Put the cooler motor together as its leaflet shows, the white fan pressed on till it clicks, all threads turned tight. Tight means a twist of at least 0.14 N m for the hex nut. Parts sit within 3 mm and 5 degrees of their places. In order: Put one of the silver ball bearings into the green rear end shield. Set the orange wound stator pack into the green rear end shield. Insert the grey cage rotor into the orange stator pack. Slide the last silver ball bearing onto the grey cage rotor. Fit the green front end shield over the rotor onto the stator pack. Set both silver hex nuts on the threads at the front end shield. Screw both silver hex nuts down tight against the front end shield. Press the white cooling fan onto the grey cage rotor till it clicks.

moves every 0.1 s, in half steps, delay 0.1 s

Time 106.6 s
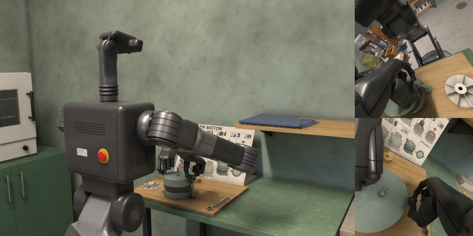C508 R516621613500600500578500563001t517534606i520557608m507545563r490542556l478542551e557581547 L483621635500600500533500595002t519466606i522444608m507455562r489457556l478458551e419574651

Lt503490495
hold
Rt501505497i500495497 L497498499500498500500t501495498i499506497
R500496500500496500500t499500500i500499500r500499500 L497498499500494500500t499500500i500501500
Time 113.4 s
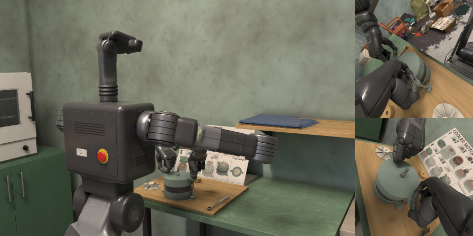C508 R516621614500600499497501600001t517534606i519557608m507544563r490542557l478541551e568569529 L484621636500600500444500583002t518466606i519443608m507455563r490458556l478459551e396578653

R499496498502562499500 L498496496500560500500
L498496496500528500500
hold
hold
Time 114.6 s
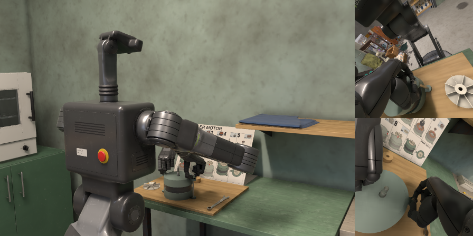C508 R516621613499600500578500563002t517534606i519557608m507545562r490542556l478542551e557581547 L483621635500600499532501595002t517466606i519443608m507455562r490458556l478459551e419574651

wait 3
R497494499
hold
hold
R497494499500496500500t501505497i500495497 L499498498500496500500t501495497i501506497
R499494498502492499500t500500499i500499500 L499498498500492500500t500501500i500501500
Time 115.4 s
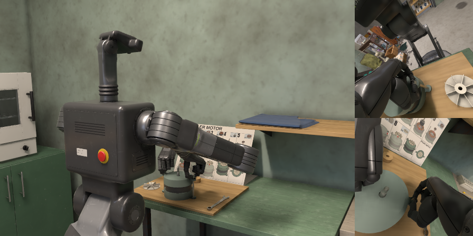C508 R516621613500600500578500563002t517534606i519557608m507545562r490542556l478542551e557581547 L483621635500600500533500595002t517466606i519443608m507455562r490458556l478459551e419574651

R500496500502490499500t500499500i500501500 L499498498500490500500i500499500
R500496500499484498500t500498500i501501499 L499498498500484500500t500502500i500499500
R500498500497450499500t500498500i500502499 L499498498500450500500t500502499i500498499
R500498500497412499500t500497500i500503500e546458430 L500498500500412500500t500503500i500497500e424512511
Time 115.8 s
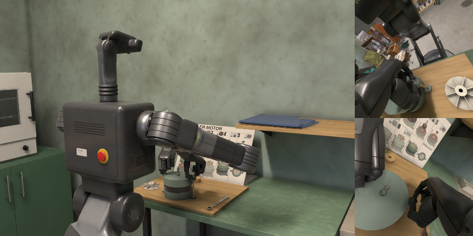C508 R516621614500600501573500568004t517532607i519558609m507545562r490542556l478542551e558580546 L483621635500600500526500597004t517468607i519442608m507455562r490458556l478459551e418574651

R502498499500388500500t500493501i499507500m500499504r500500503l500498502 L499498503500386500500t500507501i499492500m500501504r500500503l500501503
R498496501500384500500t500493501m500498507r500499504l501498503 L498498501500384500500t500504500m500501506r500501504
R497498499501388502500t500498499m500499508r500497505l501498506e532446438 L498498501499388498500t500501500m499500507r500503505l501502506
R498498501501394502500t500502499i499501500m499500506r500499505e524438466 L498498501499396498500m499500506r500501505l501501503
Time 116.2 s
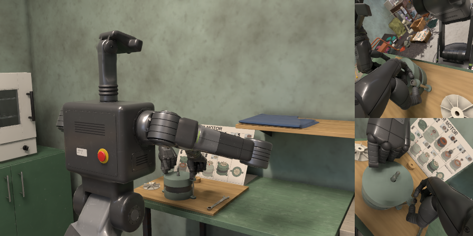C508 R516621614501600499518501598013t517526607i518565608m507544566r490542559l478540553e566572533 L484621636499600500463499593013t517474607i518435608m507456566r490458559l478459553e402577653

R498498501501402502500m499500505r500500504 L499498503499402498500m500500505r500500504
R499498503503408501500r500501503l500500502 L498498501500410500500m500500504r500499503l500500502
R498498501501414502500m500500502r500500502l500500502 L497498499500414500500r500500502
R498498501501414502500r500500502 L497498499500414500500m500500501r500500502e464514487
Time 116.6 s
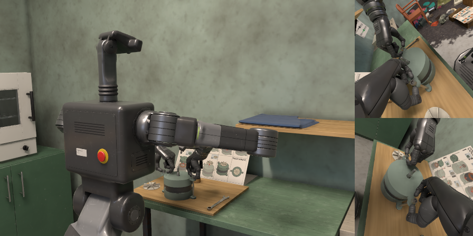C508 R516621614501600499454501589012t517527606i517566608m506543573r490541564l479539558e570562529 L483621636500600500414500551013t517472607i518433608m506456573r490459564l479461556e387578652

R497496499500410500500e490512537 L497498499499410498500l500500502
R495498498502404499500 L497498499500404500500
R495498498500396500500 L496498500502396499500
R495498498500386500500 L497498499502386499500i500501500
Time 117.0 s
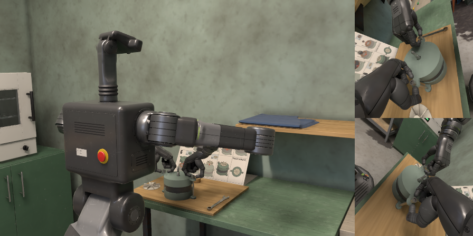C508 R516621614501600500413501549012t517528606i517566608m506543574r490541566l479539559e568563535 L483621636500600500400500495013t517472607i518433608m506456574r490459566l478461559e382581649

R495498498500382500500 L498498501502382499500
R494498496500392500500e457498588 L497496499500392500500
R497498497500432500500 L497496499500432500500
R499498498 L497498499503470501500
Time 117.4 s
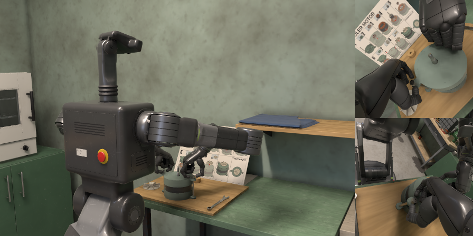C508 R515621614500600500403500477012t517528606i517566608m506543574r490541566l479539559e561565551 L483621637501600500429500429012t517472607i518434608m506456574r490459566l478461559e392591646

hold
L499498498501500502500
L499498498
hold
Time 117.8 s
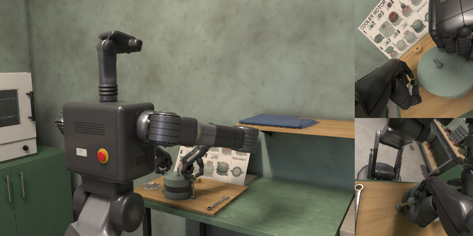C508 R515621614500600500406500465012t517528606i517566608m506543574r490541566l479539559e560565554 L482621637500600501439501420012t517472607i518434608m506456574r490459566l478461559e395592645

R499498498
hold
R499498498500486500500 L499498498500486500500
R498498496500446500500 L499498498500448500500
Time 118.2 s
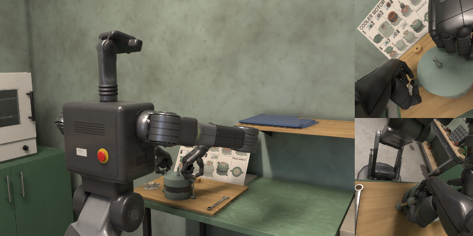C508 R515621614500600500406500465012t517528606i517566608m506543574r490541566l479539559e560565554 L482621637500600500439500421012t517472607i518434608m506456574r490459566l478461559e395592645

R497498497500420500500 L498498496500422500500
R497498499500438500500 L498498496500438500500
R499498498
hold
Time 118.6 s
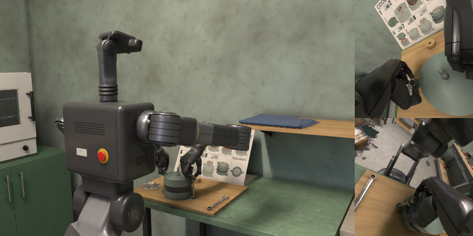C508 R515621614499600500426500432012t517528606i517566608m506543574r490541566l479539559e555565562 L482621637500600500473500404012t517472607i518434608m506456574r490459566l478461559e405597641

R498498496499500498500
Rt500501500i500498500 Lt500499500i500501500
Rt500505500i500495500 Lt500495500i500505500
R498498501500504500500i500494500 L499498498500502500500
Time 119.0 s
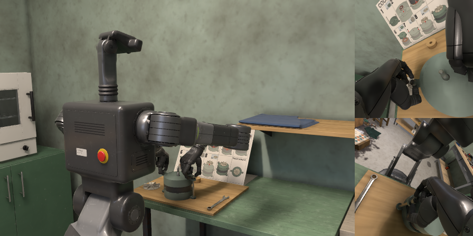C508 R515621614500600500427500432011t517528606i517565608m506543574r490541566l479539559e554564562 L482621636500600500474500403011t517472607i518435608m506456574r490459566l478461559e406598640

Ri501494500 L499498498500504500500i500505500
R499498498500506500500t500502500i501494500 L499498498500506500500t500498500i501505500
R498498496500506500500i501494500 L499498498500506500500t500498500i501505500
R498498496500506500500t500498500i500498499 L500498500502506499500t500501500i501506500
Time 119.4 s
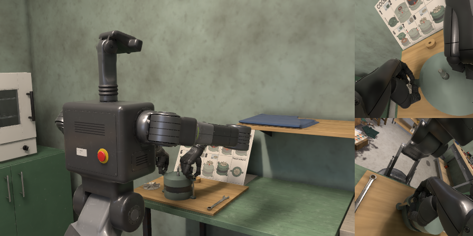C508 R515621614500600500425500434003t517533607i518558609m506543574r490541566l479539559e554565562 L482621636500600500471500404004t517467607i518441608m506456574r490459566l478461559e405597641

R499498498502528499500t501503497i501496496m500500499r500500499l500500499e516496480 L500498500500528500500t500499498i500503498e474484515
R500498500502558499500t502508495i502492494m500500497r500500497l500500497 L502498499500558500500t501495496i501506495m500500498r500500498l501500498
R502498499501580502500t502510495i502491494l501500497 L501498497500580500500t502490495i502508494m500500497r500500497
R502496499501588502500t501508496m500500497r500500497e540504431 L501498497499588498500t501490495i502508495m500500497l501499497
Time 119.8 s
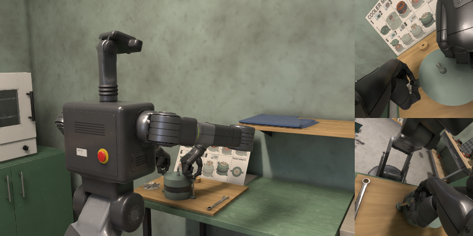C508 R515621614501600500411501454002t518534605i519557608m506543572r490541564l478539557e557564558 L483621637499600500449500414002t518467606i519443607m506456573r490459565l479461558e401595643

R501496497501590502500t501510496i501489494m500500497r500500497l501501498 L501496497499590498500t501490495i502510495m500500497r500500497
R501496497500592500500m500500497l500500498 L501496497499590498500m500500497r500500497l500500498
R502496499501590502500m500500497r500500497l500500498 L503496497499590498500t501490496m500500497l500500498e450450519
R502496499503590501500m500500497l500500498 L503496497499590498500m500500497r499500497l500500498
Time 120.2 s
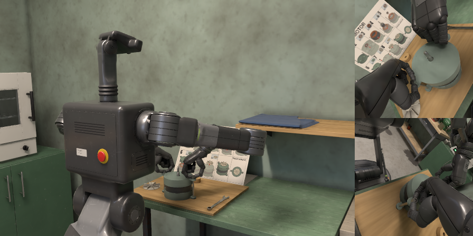C508 R515621614501600499401501511001t518534606i518557608m506543568r490541561l479540555e564565545 L483622637499600500410500457001t518466606i521443608m506456569r491459561l479460555e387587647

R502496499503590501500m500500497r500501497l500501498e524482438 L504498498499588498500
R501496497503590501500 L504498498500590500500m500500497r500499497l500499498
R499496498501588502500m500501498r499501498l500501498 L501498497500588500500
R499496498501586502500e507502465 L501496497500588500500t502490495m500500497r500499498l500499498
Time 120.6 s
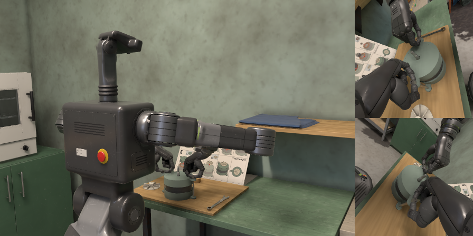C508 R516621614501600500424500565001t518534606i518557608m506543565r490541558l479541552e569563533 L483621637499600500401499514001t517466606i521444608m506456565r490459558l478459553e383579650

R499496498501586502500e500522474 L500498496499588498500
R499496498501588502500m500501499r500501499l500501499 L500498496499590498500
R499496498500590500500 L499498494499590498500m500499499r500499499
R499496498500592500500 L499496494500590500500
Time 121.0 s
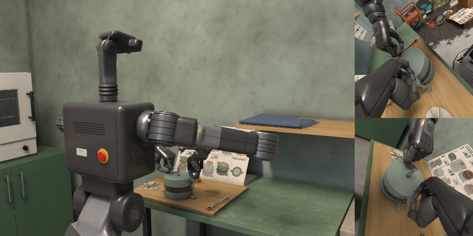C508 R516621614500600500470500595002t518534606i518557608m506545563r490542556l478542551e569565527 L484621636500600500425500566001t518466606i521444608m506456563r490458557l478459552e389577652

R499496498500592500500 L498498494500590500500
R499494498500592500500 L498498494500590500500
R497494499500570500500 L498496494500570500500
R497494499500540500500 L498496496501540502500
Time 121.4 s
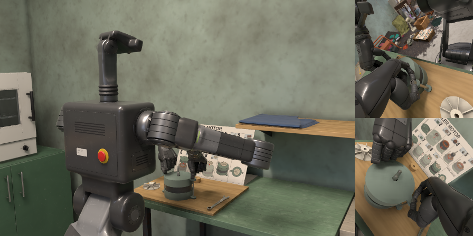C508 R516621614499600500528500596002t517534606i518557608m506545563r490542556l478542551e566573532 L484622636501600500473501596001t518466606i521444608m506455562r490458556l478459551e403576653

hold
R497494499499502498500
hold
hold
hold
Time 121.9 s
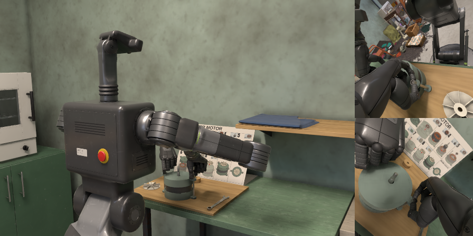C508 R516621614499600501538500593002t517534606i518557609m506545563r490542556l478542551e565575535 L484621635500600500483500599001t518466606i521444608m506455562r490458556l478459551e408576653

hold
L496496500
hold
Lt503490495r499499499
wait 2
R496496500499532498500e485508532 L495496498500532500500
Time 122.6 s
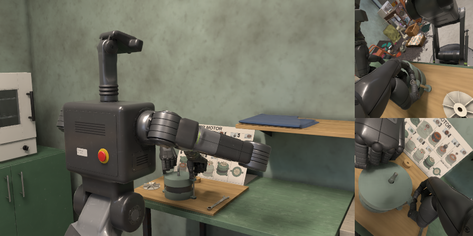C508 R516621614499600501538500593002t517534606i518557609m506545563r490542556l478542551e565575535 L484621636500600500483500599001t518466606i521444608m506455562r490457556l478459551e408576653

R496496500500564500500 L495496498500564500500
R496496500500578500500 L495496498500578500500
R497496497500568500500 L495496498500568500500
R497496497497544499500 L496496500500542500500
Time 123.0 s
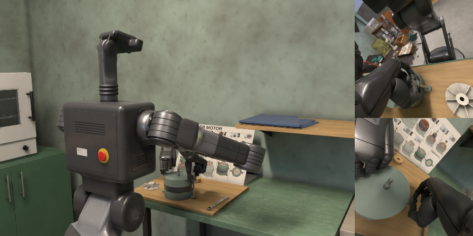C508 R516621614499600501564500577002t517534606i518557609m506545563r490542556l478542551e560579542 L484621635500600500514500599002t519466606i521444608m506455562r489457556l478459551e415574652

L497496499500518500500
hold
hold
R497496499500496500500t501507497i502491495 L497496499502496499500t502492496i500509495
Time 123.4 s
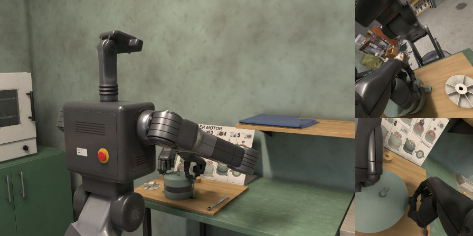C508 R516621613500600500578500563002t517534606i518557609m506545563r490542556l478542551e557582547 L483621635500600500533500594002t519466606i521444608m506455562r489457556l478459551e420574651

R498496501500492500500t500502499i500497499 L497496499502492499500t501497499i500503499
R500496500500490500500t500499500i500501500 L497496499500490500500t500501500i500499500
R500496500499488498500t500499500e510488493 L497498499500488500500t500501500
R500498500499480498500t500498499i500502499 L497498499499478498500t500502499i500498499
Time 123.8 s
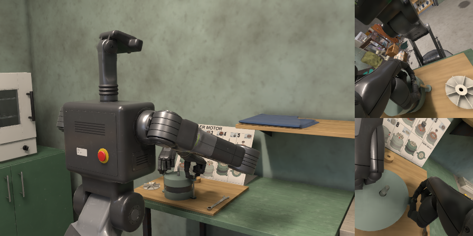C508 R516621613499600500575500566003t517533607i518558609m506545563r490542556l478542551e558581546 L484621635500600500529500596003t519467607i521443609m506455562r489457556l478459551e419574651

R500498500500470500500t500497500i500502500 L499498498499468498500t500502499i500498499e473502507
R500498500500462500500t500494501i499507500m500499502r500499501l500499501 L499498498500462500500t500506501i500493500m500501502r500501501l500501501
R500498500500460500500t500493500i499507499m500499505r500497503 L500498500500460500500t499507500i498493500m500501506l500501504
R500498500502460499500t500497499m500498507r500499506l501498505 L500498500500460500500t499504500m500502507r500502506l500501503
